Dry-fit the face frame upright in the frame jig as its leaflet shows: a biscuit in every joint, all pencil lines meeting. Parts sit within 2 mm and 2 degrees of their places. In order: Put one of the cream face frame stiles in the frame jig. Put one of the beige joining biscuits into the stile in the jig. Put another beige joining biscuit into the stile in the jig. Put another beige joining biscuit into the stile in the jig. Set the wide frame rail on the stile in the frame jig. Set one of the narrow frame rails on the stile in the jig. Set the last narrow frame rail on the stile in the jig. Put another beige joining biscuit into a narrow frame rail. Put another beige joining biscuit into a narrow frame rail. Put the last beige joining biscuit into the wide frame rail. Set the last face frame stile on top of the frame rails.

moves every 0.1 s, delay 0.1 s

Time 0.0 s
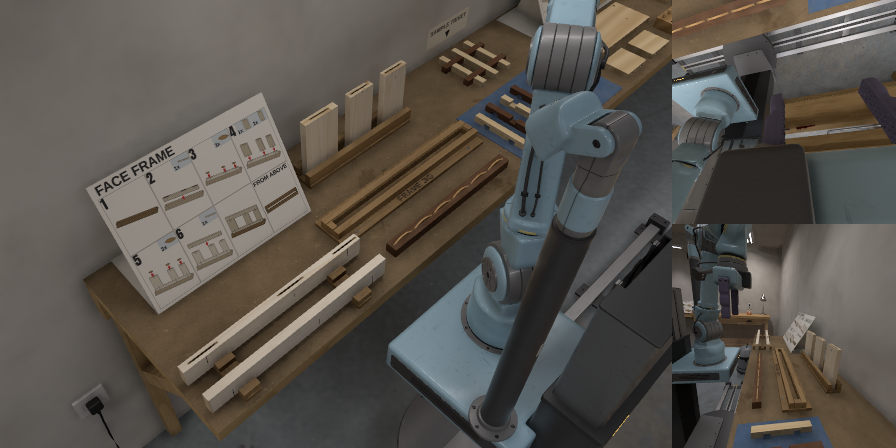C549 R615714534500600501572499569072e588646458

hold
R500502500
R500509500e500509500
R500517500e500518500
R500523500e500522500
R500526500e500521501
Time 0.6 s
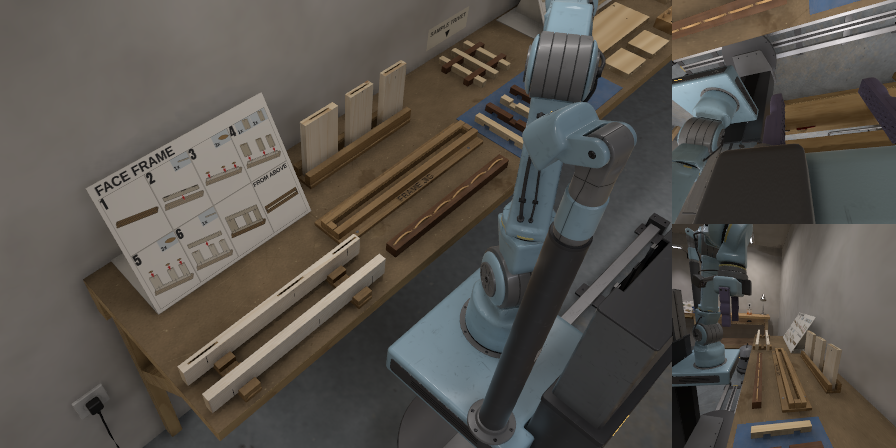C549 R615721534500600501572499569072e588653459

R500525500e500521501
R500521500e500521500
R500519500e500520500
R500519500e500520500
R500517500e500520499
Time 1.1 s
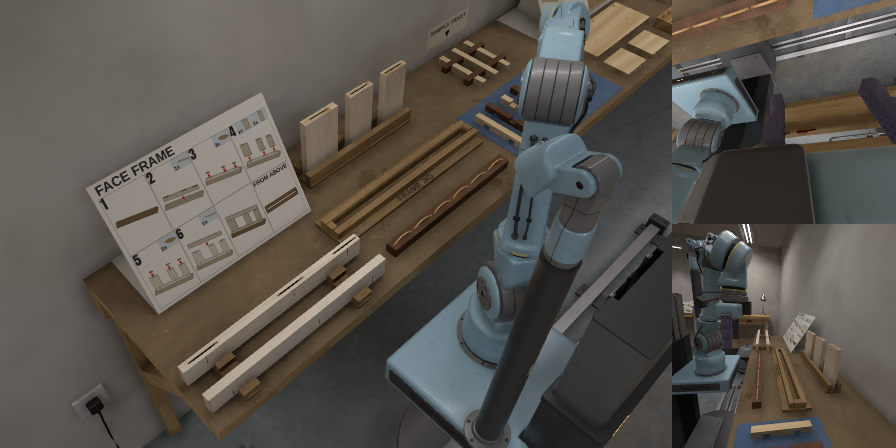C549 R614734534500600501572499569072e588664459

R500512500e500519498
hold
hold
hold
hold
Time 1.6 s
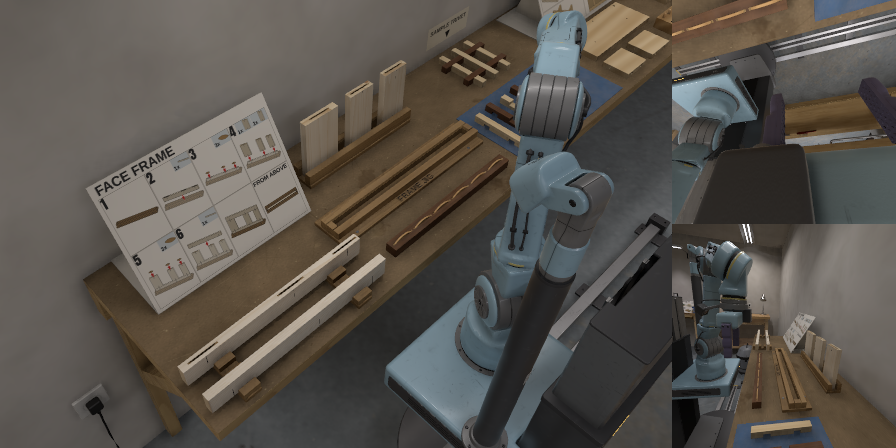C549 R614736534500600501572499569072e588669458

hold
R488498491500494500460
R474496481500488500500
R463498473500486500500
R458502470500486500500
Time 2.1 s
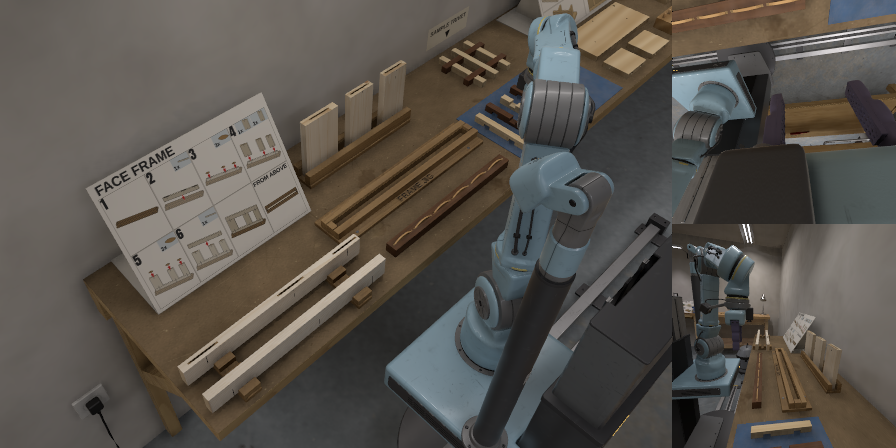C549 R604736527500600501562499579046e589667449

R456504468500487500500
R456505468500487500500
R455506468499486500500
R455506468499486500500
R456507469500487500500
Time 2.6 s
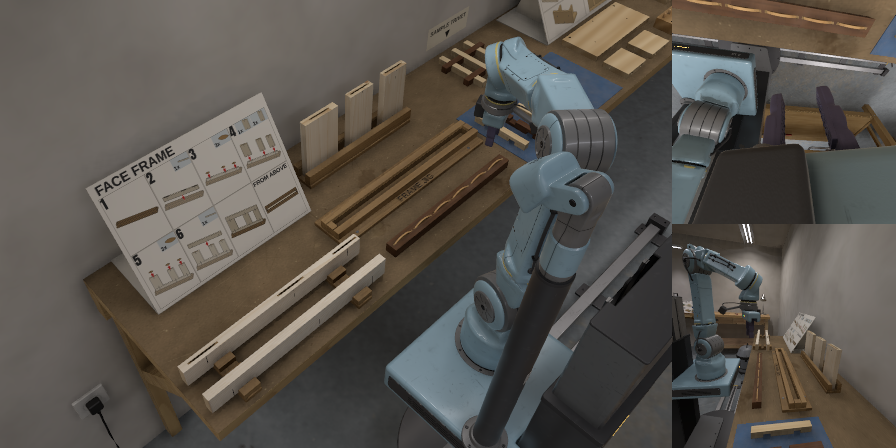C549 R580738509500600501539499592032e593666431

R456508469500487500500
R456508468500486500500
R456508469499486500500
R455508468499487501500
R456508469500487501500
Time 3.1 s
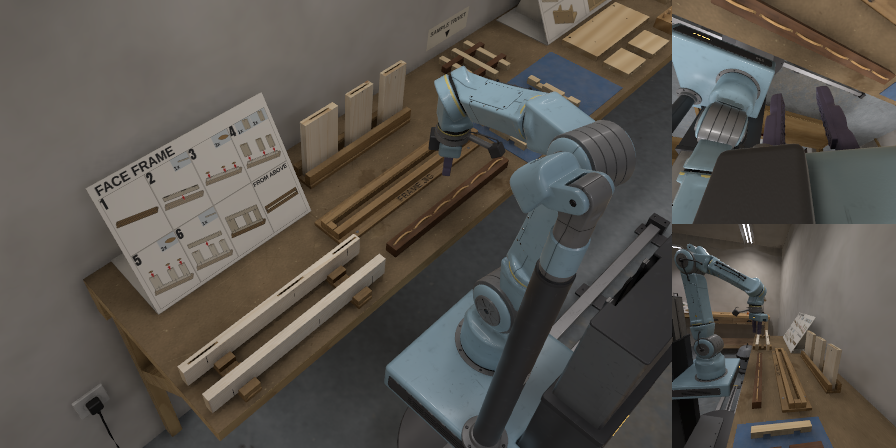C549 R555743492501600501514499599032e596667425

R456509468500486500500
R456509469500486500500
R456509470499487501500
R456509469499487501500
R455510469500487500500
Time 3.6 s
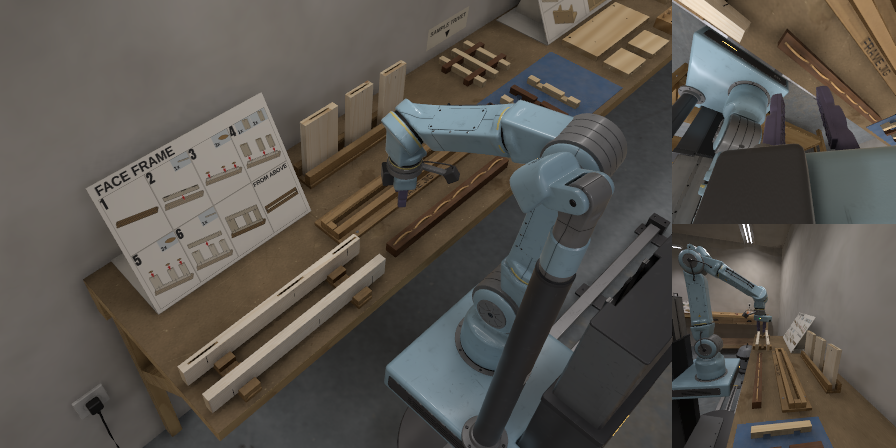C549 R531748474500600501488500599032e592666429

R455510469500486500500
R455510470499486500500
R455511470499487501500
R455511469500487501500
R455511469500486501500
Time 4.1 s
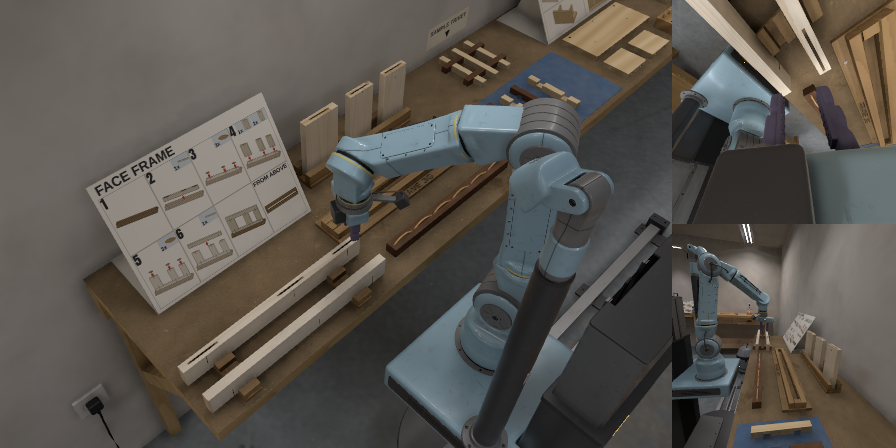C549 R506754456501600501462499593032e577667438

R455512470500487500500
R455513471500487500500
R455515470499486500500
R458516471499486501500
R465516476500487501500
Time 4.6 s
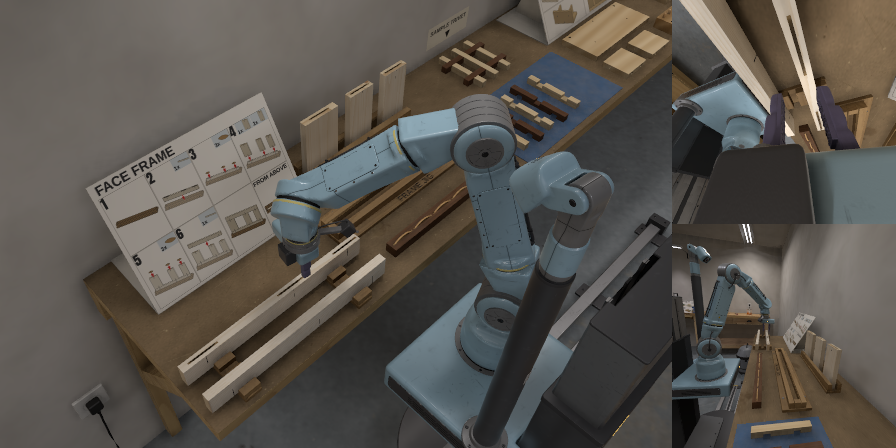C549 R483761439501600500439500579032e554672445

R474515483500488500500
R486510492500493500500
R495504498
R499500500500499501500
hold
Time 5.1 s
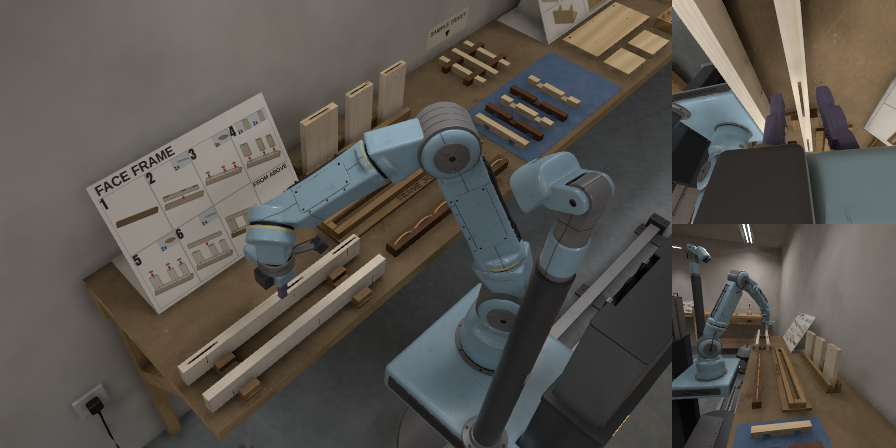C549 R475765434500600501430500572032e546676446

R500500501
hold
hold
R498508501499501500500
R497516501499501501500
R497516501
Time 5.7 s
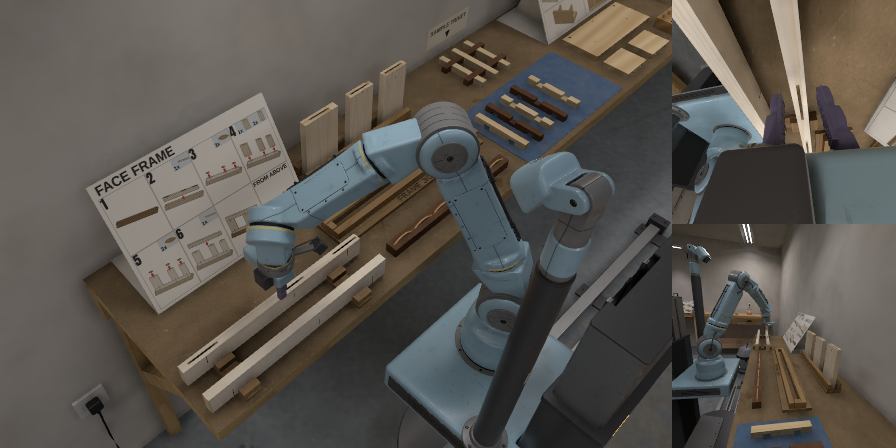C549 R474769435500600500431500572032e544677447

R499512500
R500514501
R500516501
R499513501
R498509501
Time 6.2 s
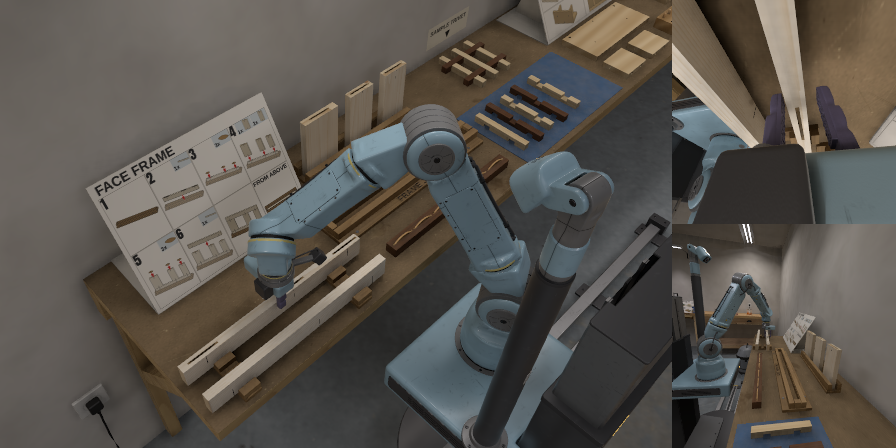C549 R474777435499600500431500572032e540679448

R499506501
hold
hold
hold
R500499500500500500468
hold
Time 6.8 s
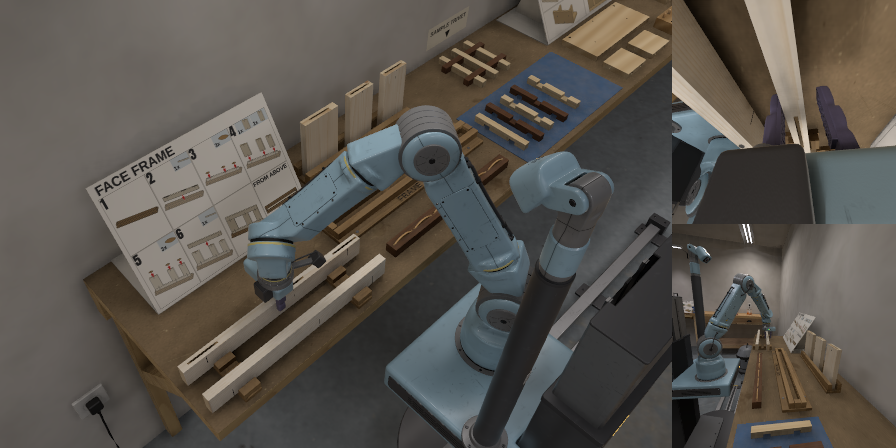C549 R474778435499600500431500572031e539679448

R500500500
hold
hold
hold
R500495500
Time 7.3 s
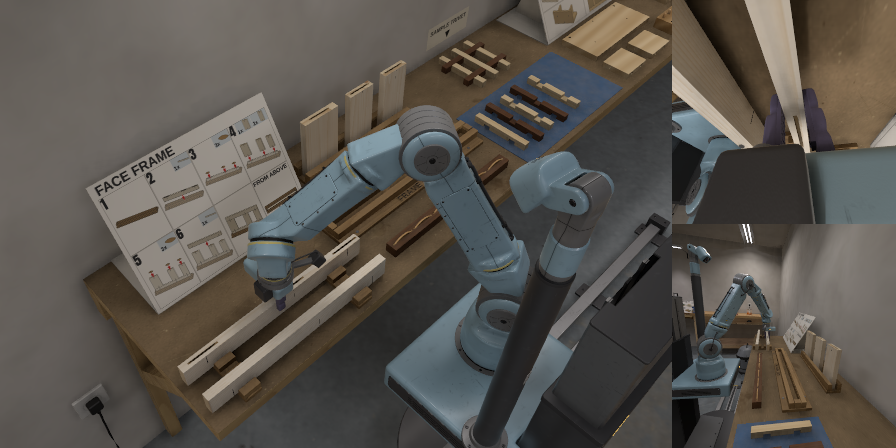C549 R474778435499600500431500572018e539679448

R500484500
R500473500
R500466500
R500466500
R500472500
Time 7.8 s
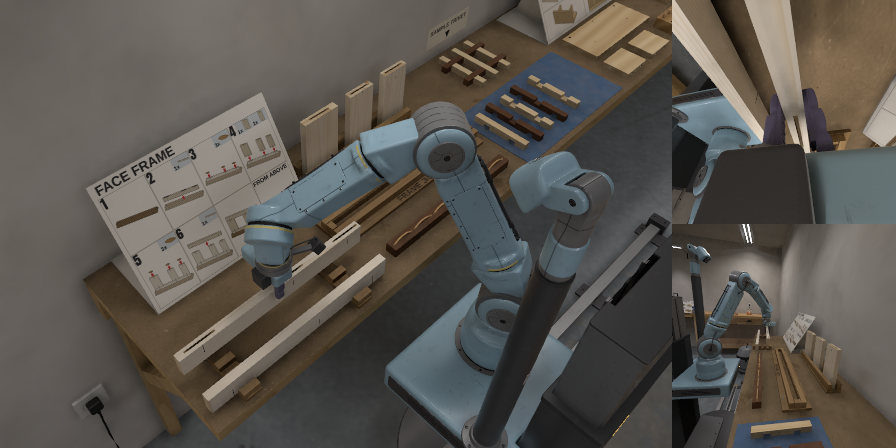C549 R474764435499600500431500572018e546676446

R500482500
R500492500
hold
hold
B500499500
B500491500
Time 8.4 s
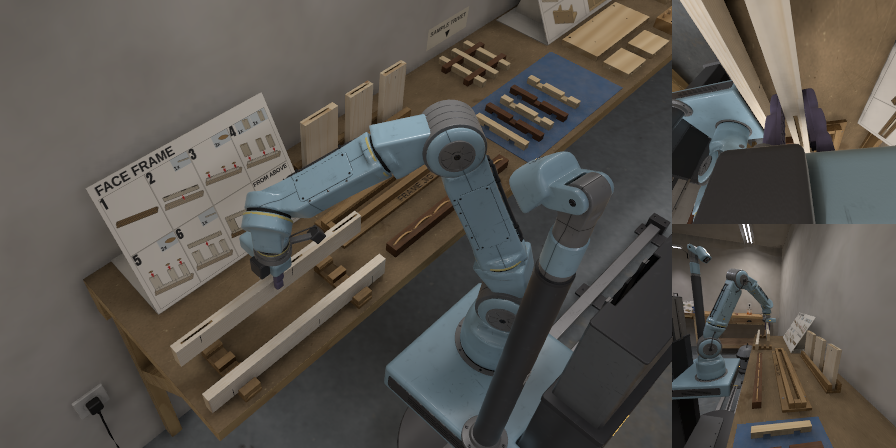C549 R474759435499600500431500572018e548675446

R500499500 B500476500
B500462500
B501454499
B501455499
B500463500
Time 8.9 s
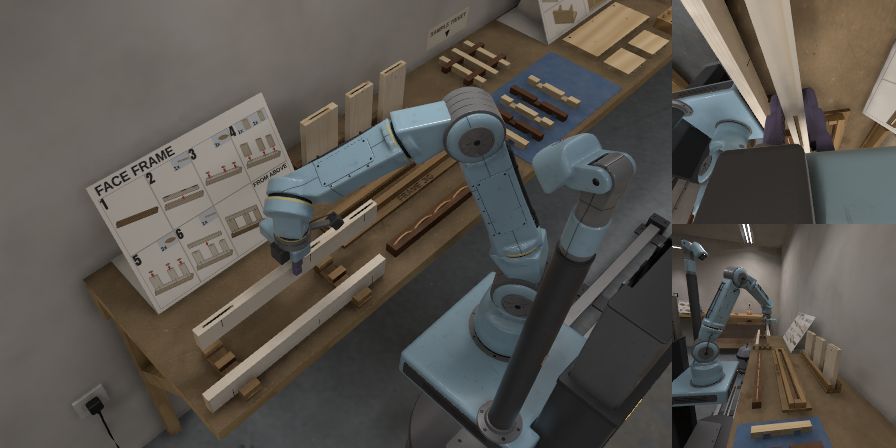C549 R486759448499600500431500572018e562675460

B500478500
hold
hold
hold
hold
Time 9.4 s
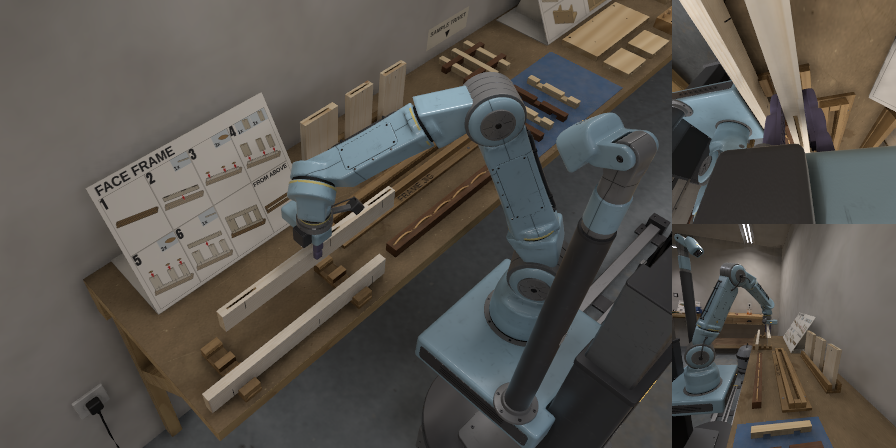C549 R492759453499600500431500572018e566675463

hold
R508495511
R516491524
R524492534
R528497540
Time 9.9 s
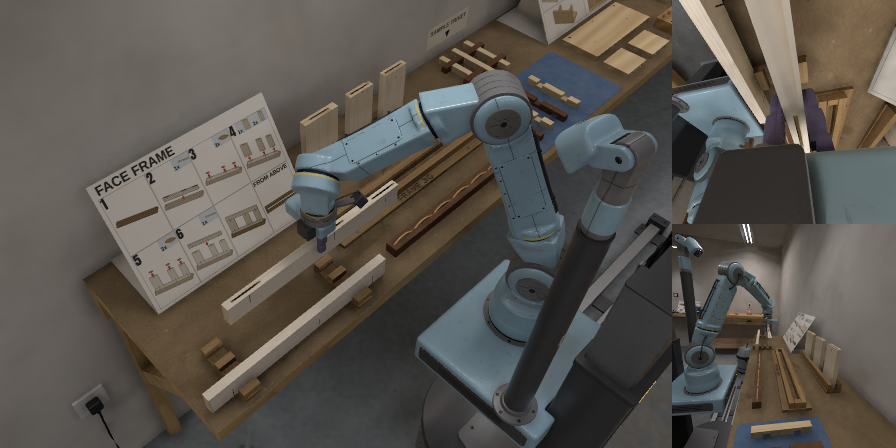C549 R497757460499600500431500572018e573672464

R530500543
R530501545
R530502544
R530503544
R530504543
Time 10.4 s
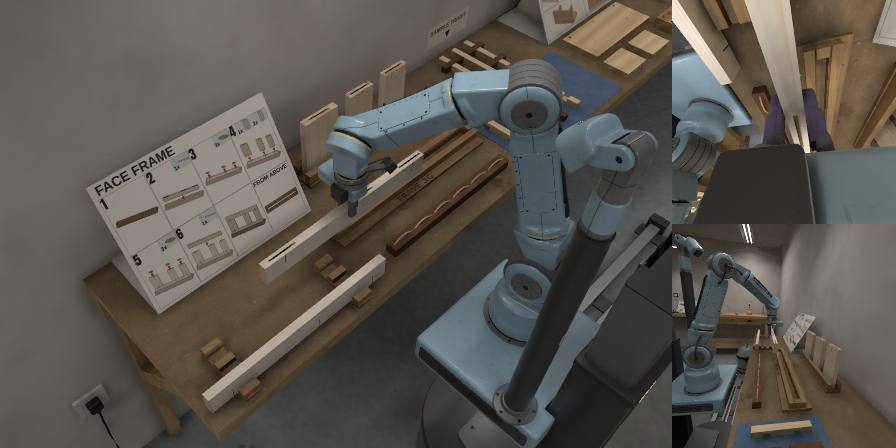C549 R513758484499600500431500572018e585669466

R530505544
R530506543
R530507543
R529508543500500500500
R529509543
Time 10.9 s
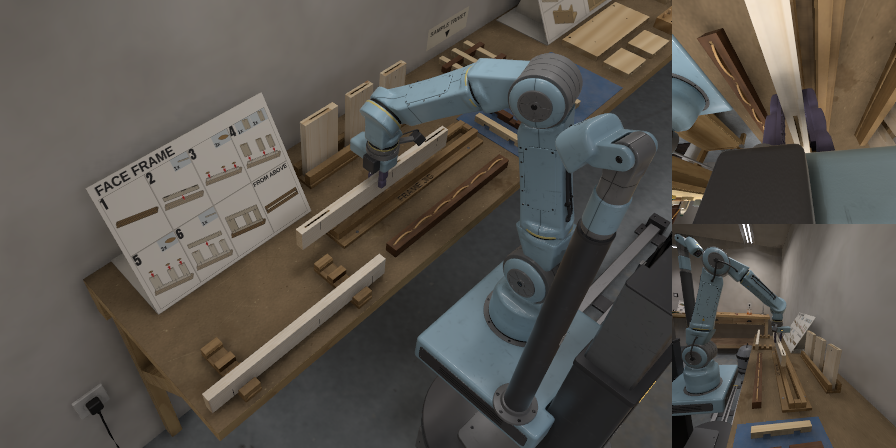C549 R530761508499600500431499572018e589669470

R529510542
R527512540
R522515533
R515515522
R508509511
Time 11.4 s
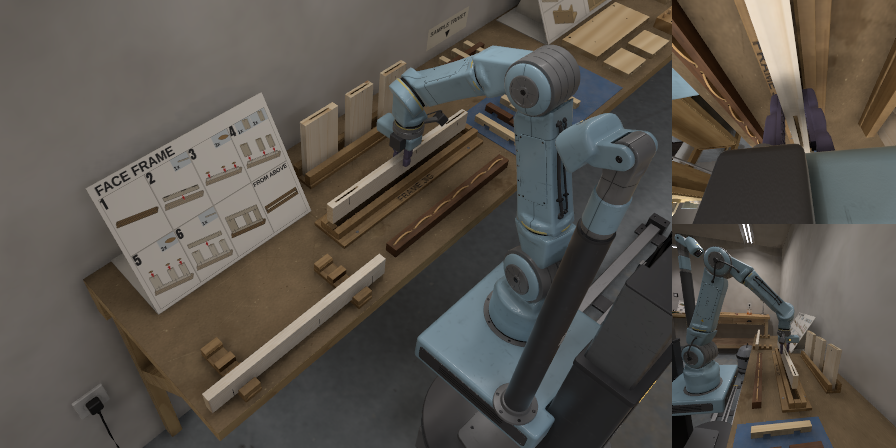C549 R544768529499600500431500572018e589671480

hold
hold
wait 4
R499499500
hold
hold
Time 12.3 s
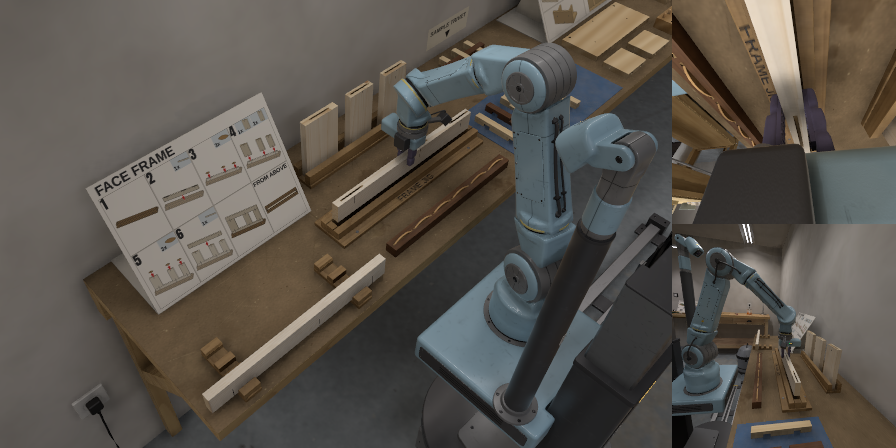C549 R545770531499600500431500572018e589672481

hold
R501501500
R502502501
R501504501
R500506500
R500508499
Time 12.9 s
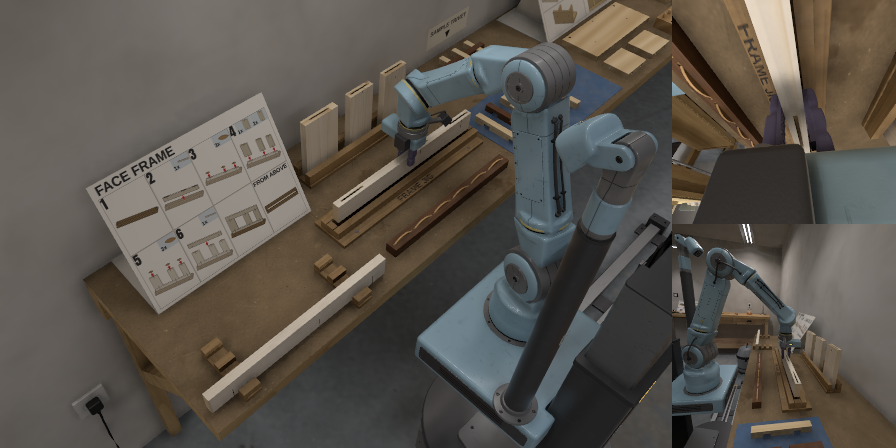C549 R545772531499600500431500572018e588672482

R500510500
R500510500
R500509500
R500508500
R500507500
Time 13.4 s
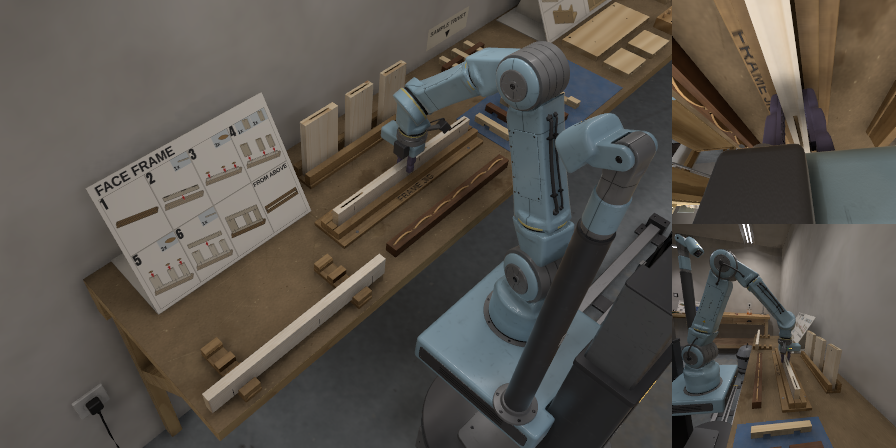C549 R545777531499600500431500572018e587673485

hold
hold
hold
R500502500499500500510
R500502500499500500508
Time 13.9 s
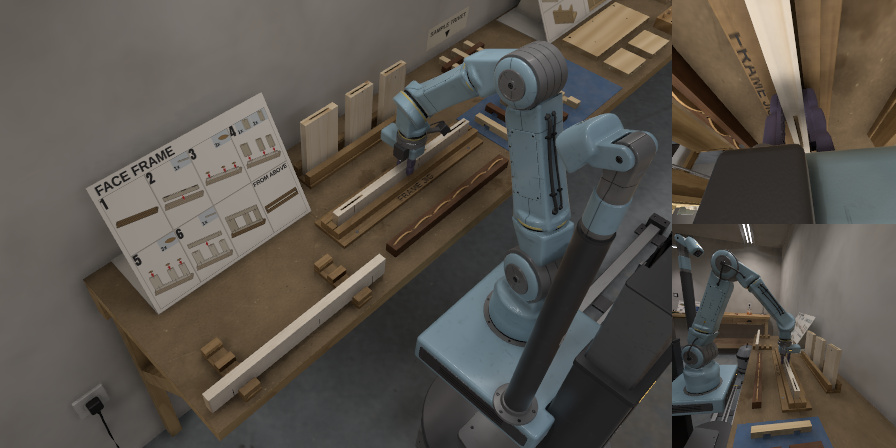C549 R545778531499600500431500572022e586674485

R500501500
hold
R501499500
R501497499
R501489499
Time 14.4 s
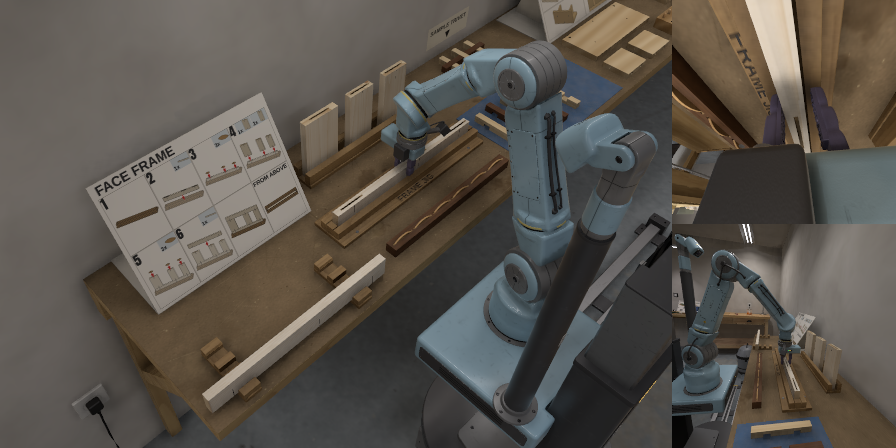C549 R545778531499600500431500572027e587673485

R501479499
R510475499
R526478499
R539485499
R545493498
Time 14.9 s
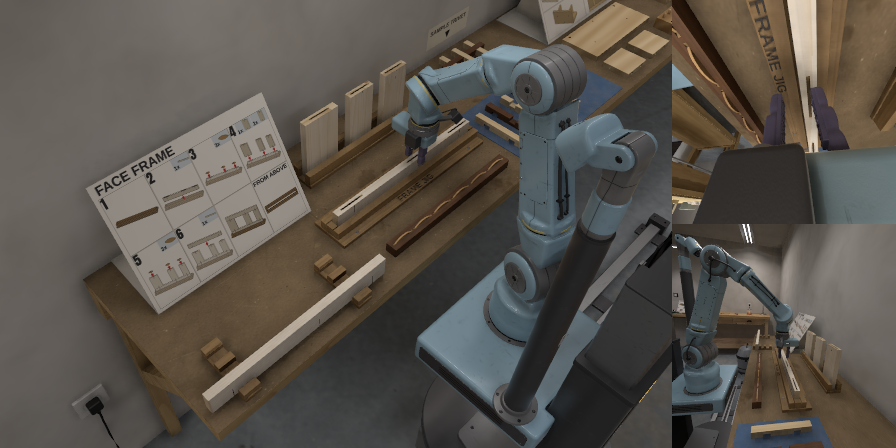C549 R556767531499600500431500572027e594669475

R546500498
R547503498
R546506499501500499500
R544510499
R537513498500500500500
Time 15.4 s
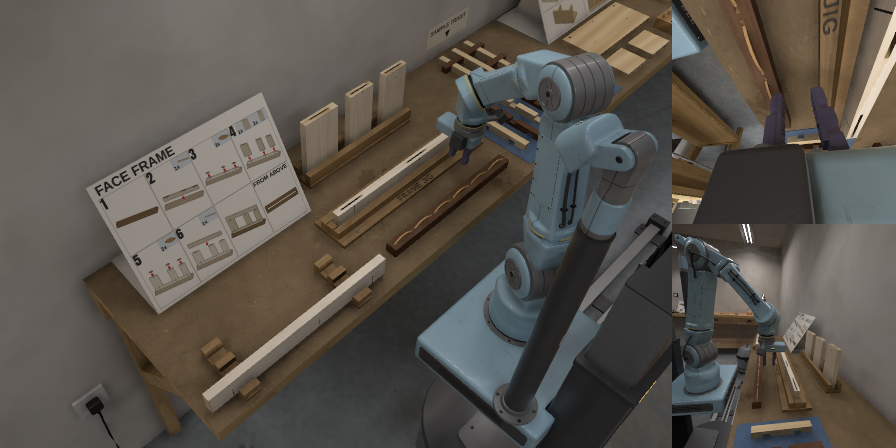C549 R581769530500600501431499572027e601668469

R526516499
R515514499
hold
hold
hold
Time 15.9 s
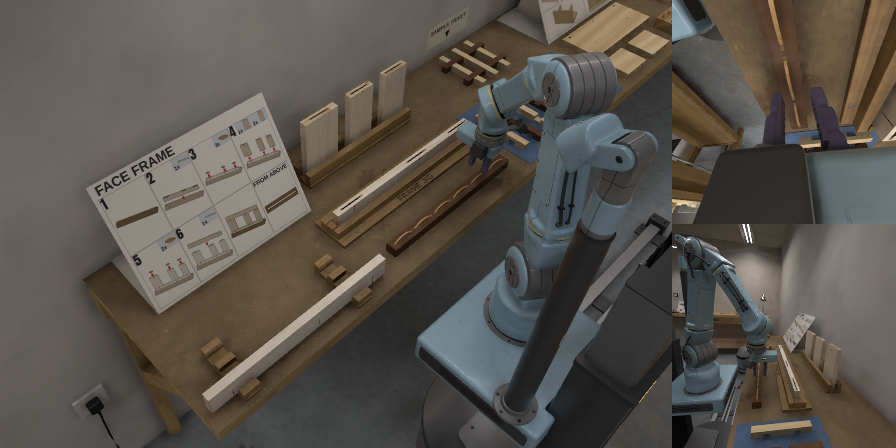C549 R589774529500600500431500572027e602668471

R500500501
hold
hold
R500500501
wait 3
R500509500
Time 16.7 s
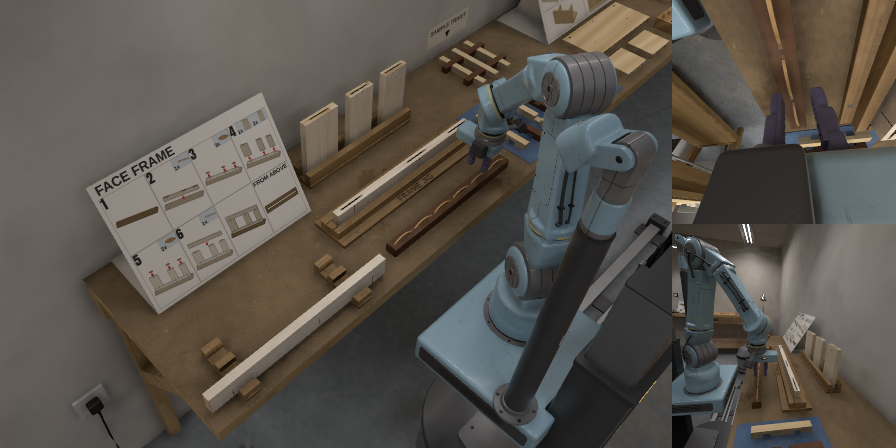C549 R589774530500600500431500572027e602668471

R500517500
R499517501
R499512501
R499506501
hold
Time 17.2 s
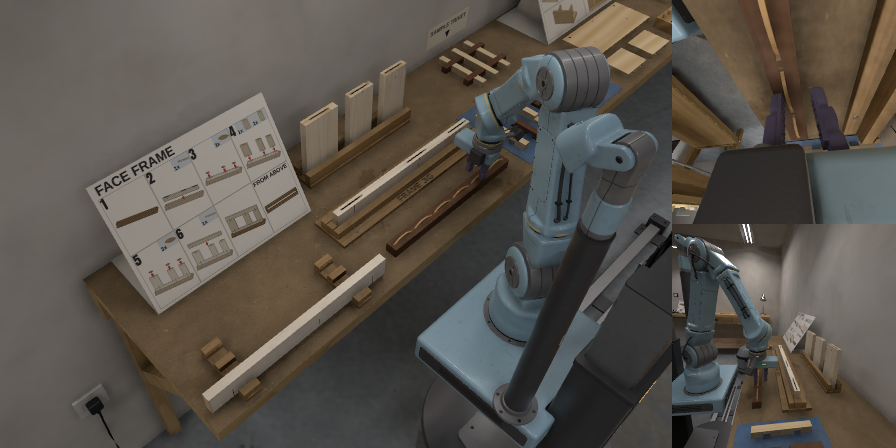C549 R589781530500600500431500572027e601669477

hold
R500500500
hold
R500500500500500500473
hold
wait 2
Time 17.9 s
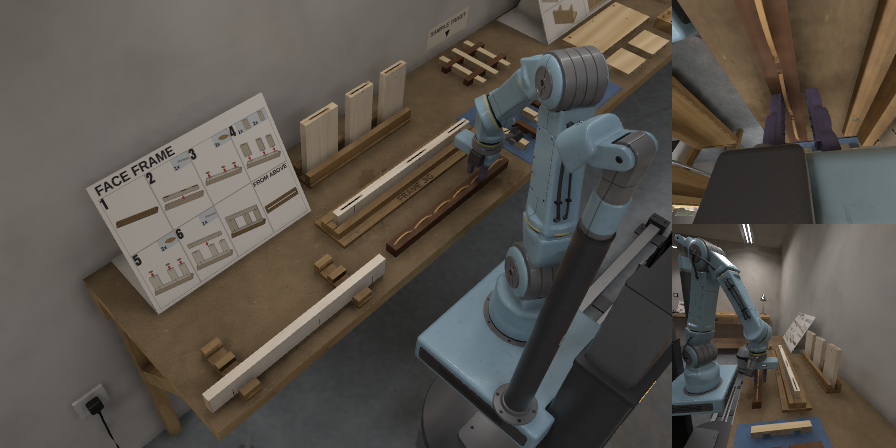C549 R589781530500600500431500572011e601669477

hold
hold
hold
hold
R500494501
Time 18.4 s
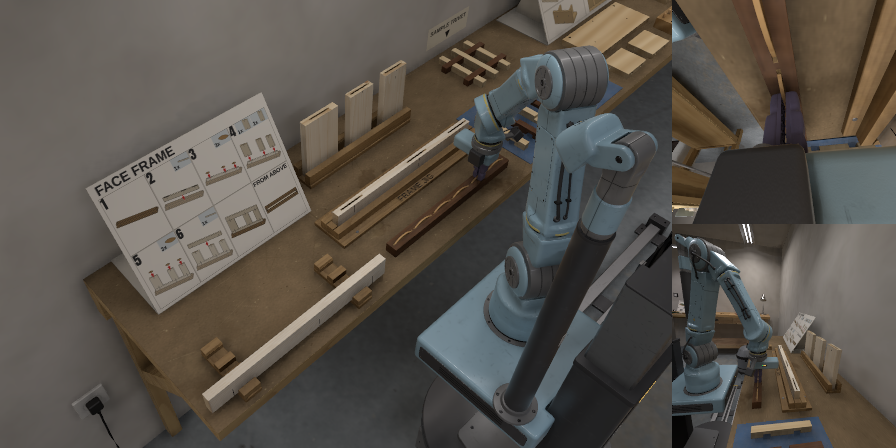C549 R588781530500600501431499572002e601669477

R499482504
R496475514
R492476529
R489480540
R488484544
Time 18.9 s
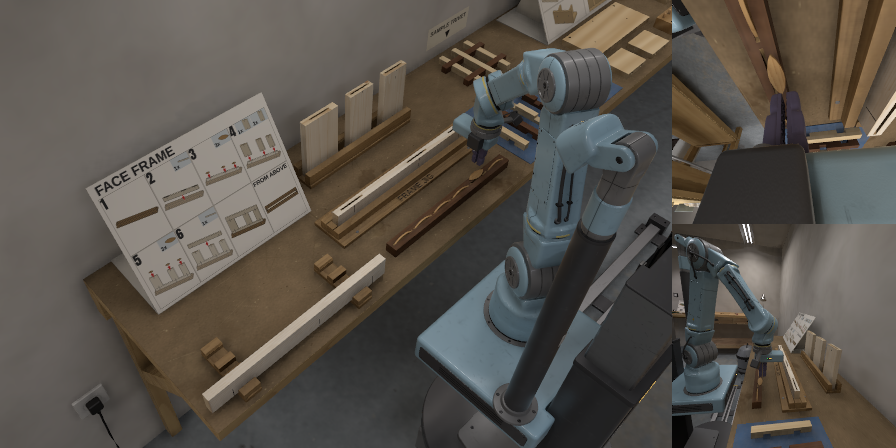C549 R586771540500600500431499572000e601670478

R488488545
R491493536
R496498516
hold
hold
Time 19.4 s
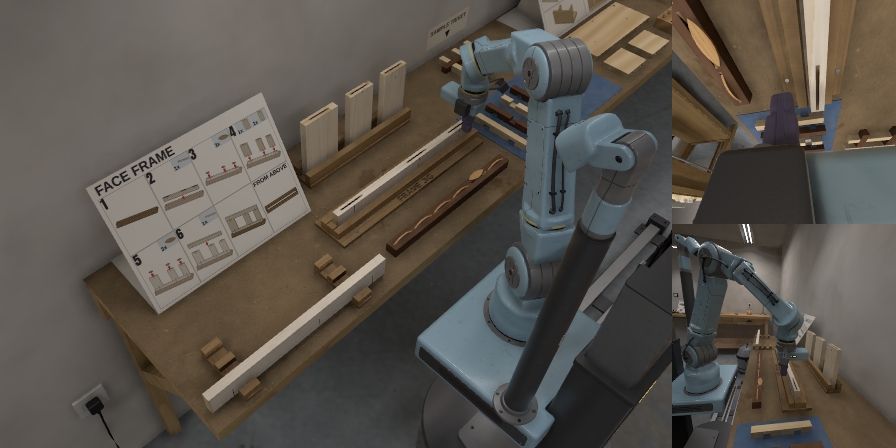C549 R581766556500600500431500572000e599673488

R500501498500504499540
R500501495500509498540
R501501491500513498540
R501502489500516497540
R501503488500518496535
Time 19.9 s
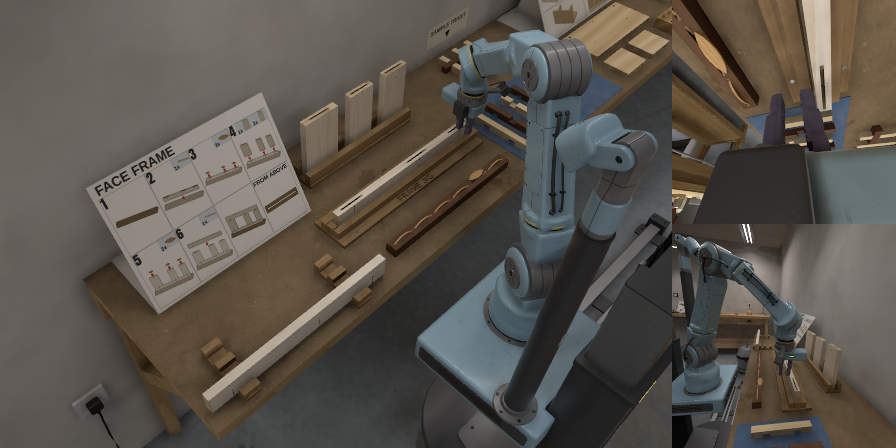C549 R582767553502600500443501582030e597672486

R500503488500518496500
R501502488500518497500
R500502488500518497500
R501502488500519496500
R501502488500518496500
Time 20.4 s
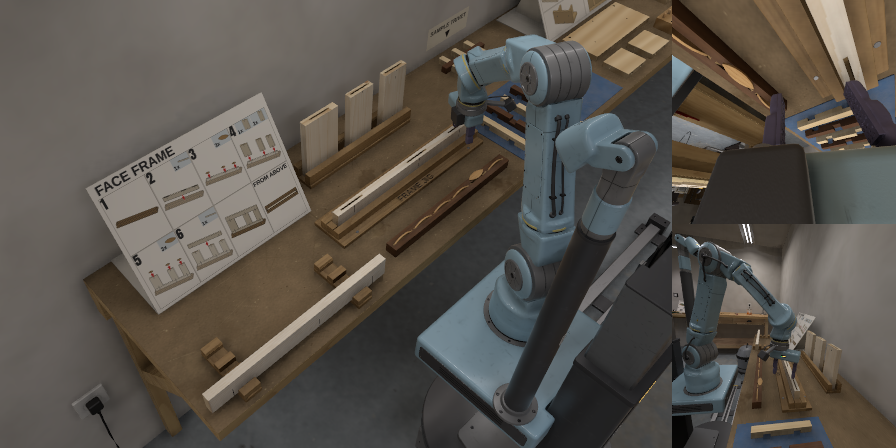C549 R582768546509600498475504597058e596671482

R500502488500518497500
R500503487500519497500
R501503488500518496500
R501502488499518496500
R500502488499518497500
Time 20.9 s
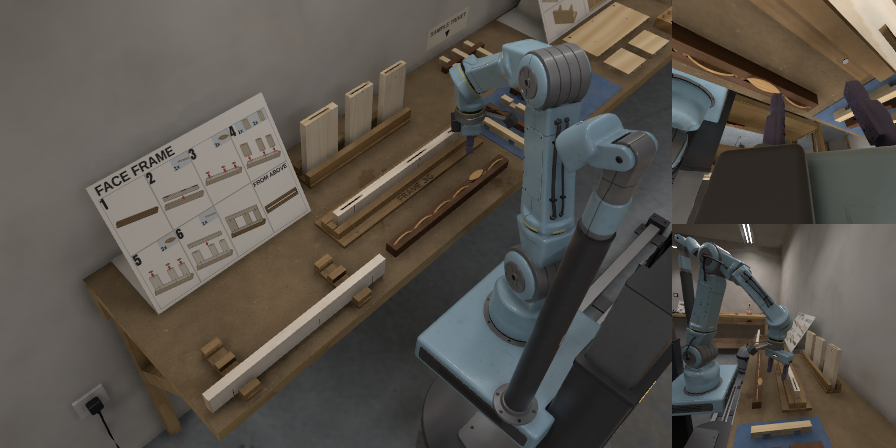C549 R582770540514599494510505599058e595671480

R500502488500518497500
R500502488500518496500
R500503487500518496500
R501503488500518497500
R501502488500518497500
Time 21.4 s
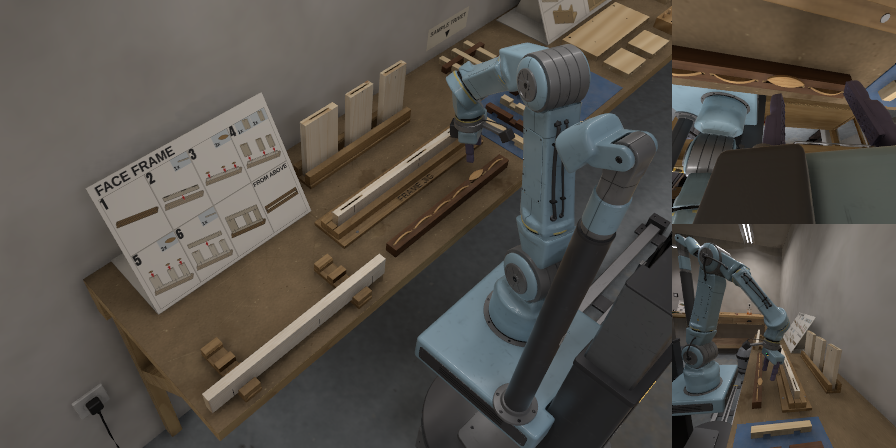C549 R583771533517598488544503590058e594670478

R500502488500518496500
R499502488500517496500
R500502490499514497500
R501501493499511498500
R500501496
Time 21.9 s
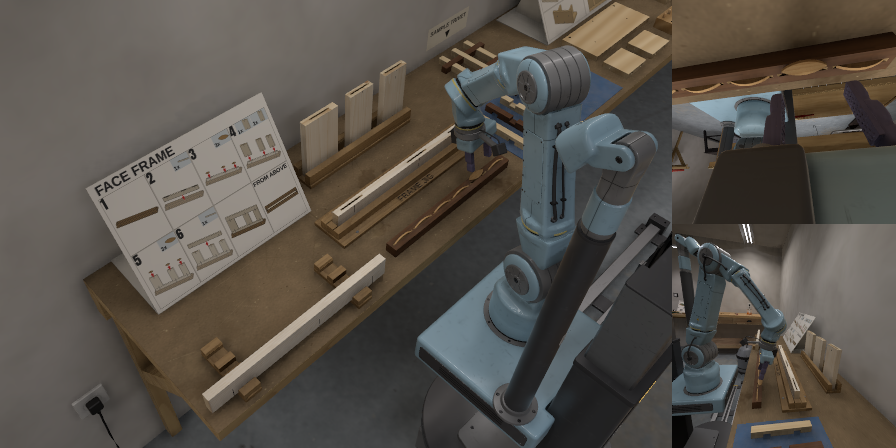C549 R583772527518597482570500571058e594670477

R499500499500501500500
hold
R500500500
hold
R500504500
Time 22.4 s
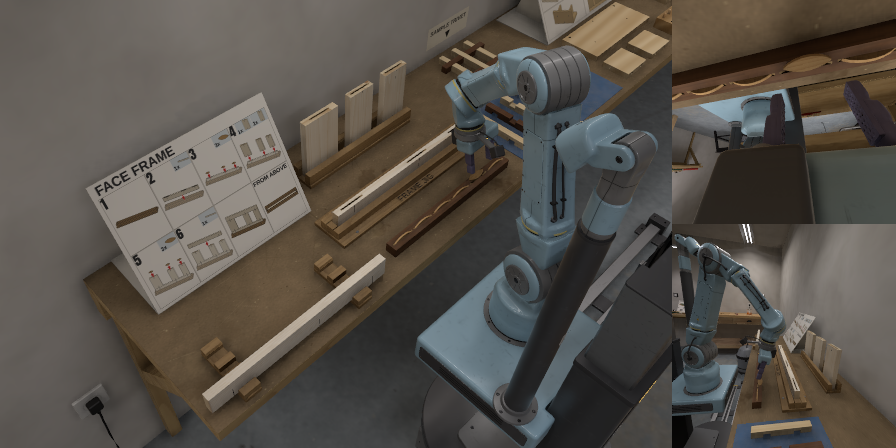C549 R583772526518597482572500569058e594670477

R500508500
R500512500
R500514500
R501515501
R501512501
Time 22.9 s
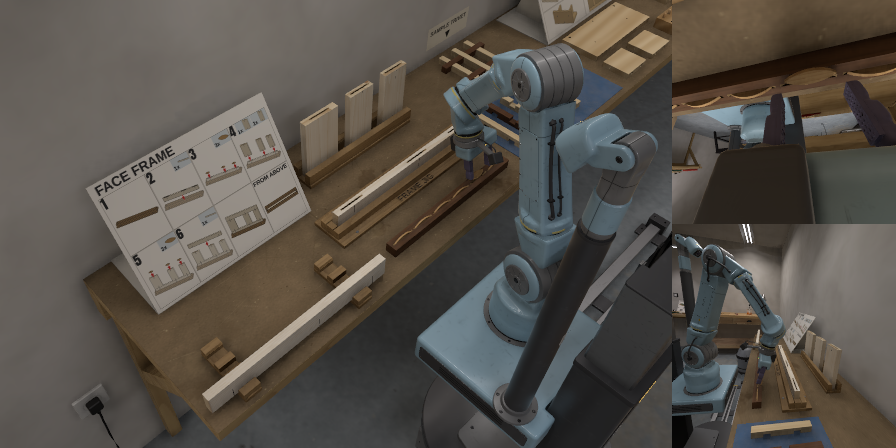C549 R583779526518597482572500570058e591671481

R501509501
R501505500
R500502500
R500501500
hold
hold
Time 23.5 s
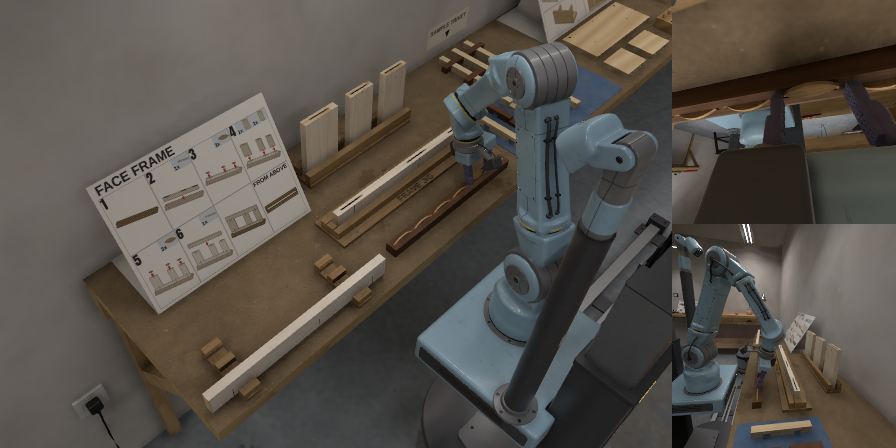C549 R583781527518597482572500569058e590672483

R500500500500500500490
hold
hold
hold
R500498500500500500495
R500493500
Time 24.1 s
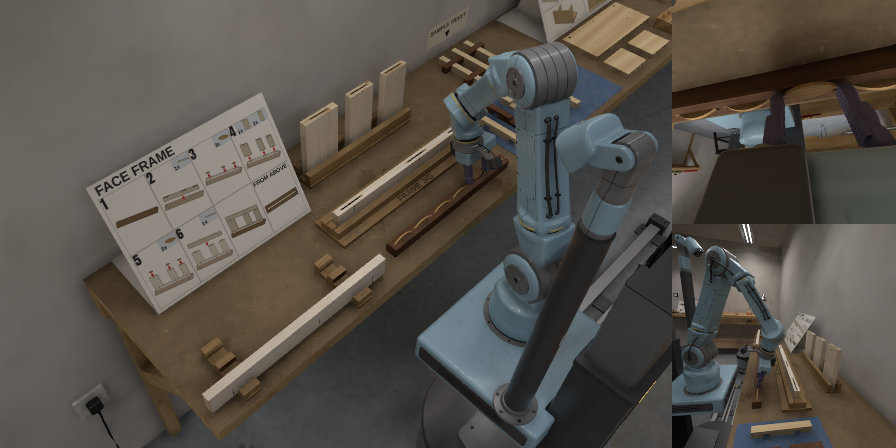C549 R583781526518597482572500569051e590672483

R502490498502500502500
R505492495505500505500
R508496492508500507500
R509500490510500509500
R509502489510500510500
